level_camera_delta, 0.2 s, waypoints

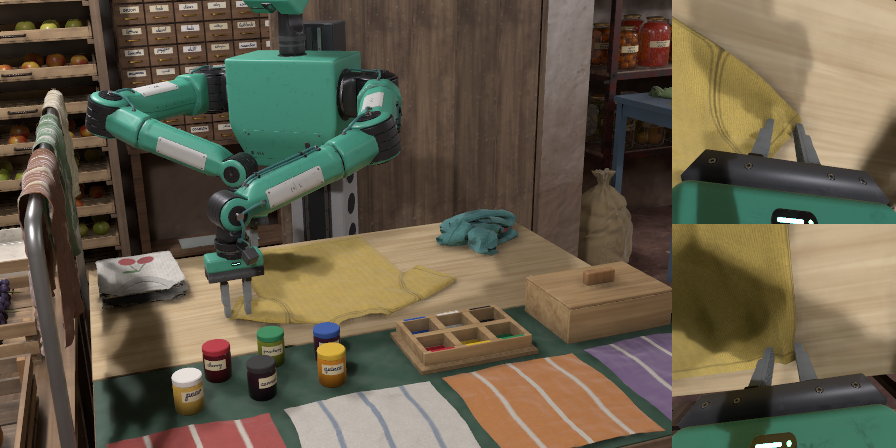R -240 668 1774, 0 100 1, -94 1 -33, 30. L -223 667 1458, 0 100 0, -94 0 -33, 30. Base. Camera 1462, -1 32 95, 100 4 0

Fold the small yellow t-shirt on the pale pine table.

R508502504500501501480 L510504502500502499480 B500500500
